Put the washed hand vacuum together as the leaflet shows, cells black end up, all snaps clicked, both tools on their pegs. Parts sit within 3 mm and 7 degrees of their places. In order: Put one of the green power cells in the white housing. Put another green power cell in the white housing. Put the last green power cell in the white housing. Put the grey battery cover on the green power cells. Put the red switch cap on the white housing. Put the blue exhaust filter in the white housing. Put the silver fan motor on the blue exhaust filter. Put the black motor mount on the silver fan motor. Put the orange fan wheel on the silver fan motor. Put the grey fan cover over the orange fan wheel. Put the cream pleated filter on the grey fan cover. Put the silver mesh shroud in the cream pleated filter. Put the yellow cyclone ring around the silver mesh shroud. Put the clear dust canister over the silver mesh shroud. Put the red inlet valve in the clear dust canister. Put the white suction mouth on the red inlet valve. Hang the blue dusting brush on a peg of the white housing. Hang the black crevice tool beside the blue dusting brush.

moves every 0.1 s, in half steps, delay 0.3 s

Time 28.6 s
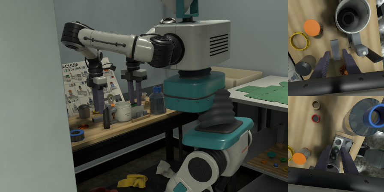C514 R490609625500600500577500436033e537520679 L447611610500600500553500415042e442516541

R499466502
R506452518
R518452545
R531464567
R537480582
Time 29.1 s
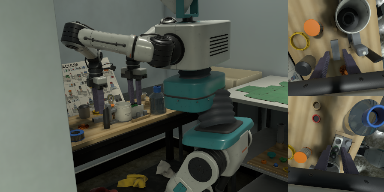C514 R490604625500600500577500436033e540516680 L447611610500600500553500415042e442516540

R539492589e577494545
R540494592
R541494590
R541496590
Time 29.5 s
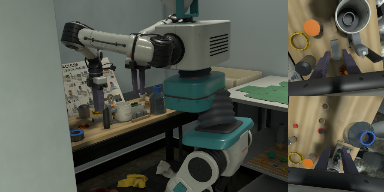C514 R497597641500600500577500436033e555514690 L447611610500600500553500415042e442516540

R538496591
R538496591
R536500584
R532510573e552508508
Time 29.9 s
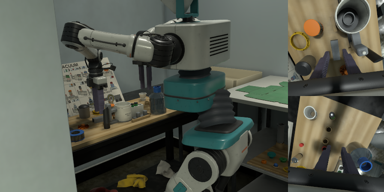C514 R506596661500600500577500436033e573516697 L447611610500600500553500415042e442516540

R524520554
R514528531
R507526513
hold
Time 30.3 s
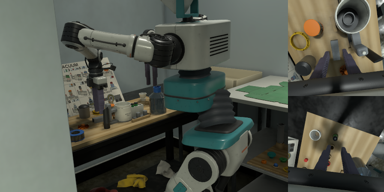C514 R513597678500600500577500436033e585519699 L447611610500600500553500415042e442516540

hold
hold
R498520499
R498538499
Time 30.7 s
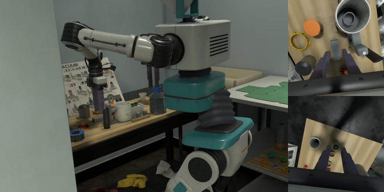C514 R515601681500600500577500436033e586520699 L447611610500600500553500415042e442516540

R500540500
R500530500
R500518500
hold
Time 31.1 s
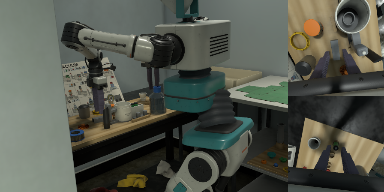C514 R514606681500600500577500436033e585523699 L447611610500600500553500415042e442516540

hold
hold
R500498500500500500467
hold
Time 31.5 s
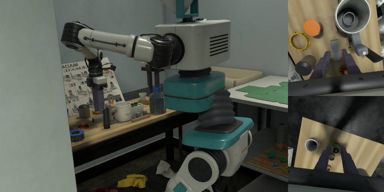C514 R514610681500600500577500436033e585524700 L447611610500600500553500415042e442516540

hold
hold
hold
hold
R500486500
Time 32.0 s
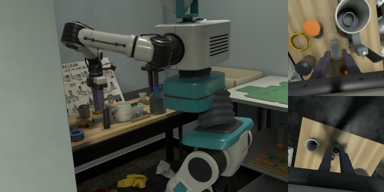C514 R514609681500600500577500436017e585524699 L447611610500600500553500415042e442516540

R500462500
R494442485
R482434458e478466493
R473440431e456460488
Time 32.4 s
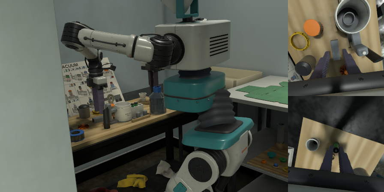C514 R514606681500600500577500436017e585522699 L447611610500600500553500415042e442516540

R468456411e443466486
R465468402e429472480
R462472399e424474474
R459474400e423474468
